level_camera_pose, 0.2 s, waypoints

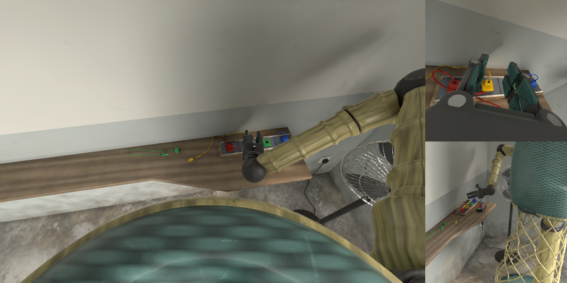R 178 694 518, 15 38 91, 99 -2 -15, 41. Head 1 55. Camera 848, 0 81 58, 100 0 0
R544673379515538591599498485041 E500500

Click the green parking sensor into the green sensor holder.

R538660375515558580599493486044 E501500
